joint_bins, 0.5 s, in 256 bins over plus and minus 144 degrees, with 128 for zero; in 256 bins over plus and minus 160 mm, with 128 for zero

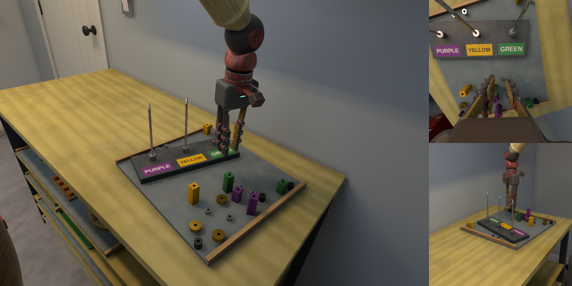R joints 28 36 25 74 1 45 -89, 632 -311 123, 1 1 -100, 87 -49 0, 27. Torso joints 323. Base. Camera 107 -547 496, 74 40 -54, 51 -85 8

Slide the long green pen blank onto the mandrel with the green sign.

131 127 130 130 128 125 125 56 128 128 128 128
